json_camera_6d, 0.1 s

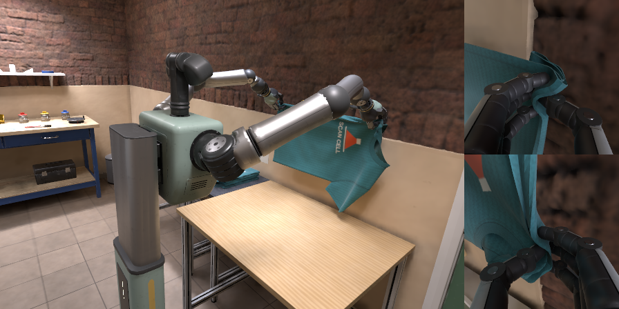R 640 -142 1241, 66 35 67, 43 -90 5, 0, tips 0 -4 141, 23 4 144, 0 14 148, -23 4 144. L 290 -292 1665, 66 35 67, 43 -90 5, 0, tips 0 3 141, 23 0 143, 0 -14 148, -23 -3 144. Base. Camera 737, 4 -95 -30
{"right": {"position": [0.640, -0.142, 1.241], "rotation": [-0.618, -0.254, 0.744, 0.433, -0.900, 0.053], "gripper": 0.000, "thumb": [0.000, -0.004, 0.141], "index": [0.023, 0.004, 0.144], "middle": [0.000, 0.014, 0.148], "ring": [-0.023, 0.004, 0.144]}, "left": {"position": [0.290, -0.292, 1.665], "rotation": [-0.621, -0.252, 0.742, 0.426, -0.903, 0.049], "gripper": 0.000, "thumb": [0.000, 0.003, 0.141], "index": [0.023, 0.000, 0.143], "middle": [0.000, -0.014, 0.148], "ring": [-0.023, -0.003, 0.144]}, "base": [0.000, 0.000, 0.000]}

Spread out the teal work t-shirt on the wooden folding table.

{"right": {"position": [0.640, -0.143, 1.240], "rotation": [-0.617, -0.254, 0.745, 0.428, -0.902, 0.047], "gripper": 0.000, "thumb": [0.000, 0.014, 0.129], "index": [0.023, -0.004, 0.140], "middle": [0.000, -0.005, 0.139], "ring": [-0.023, -0.003, 0.140]}, "left": {"position": [0.290, -0.293, 1.665], "rotation": [-0.622, -0.251, 0.742, 0.420, -0.906, 0.045], "gripper": 0.000, "thumb": [0.000, -0.015, 0.130], "index": [0.023, 0.005, 0.140], "middle": [0.000, 0.006, 0.139], "ring": [-0.023, 0.006, 0.140]}, "base": [0.000, 0.000, 0.000]}
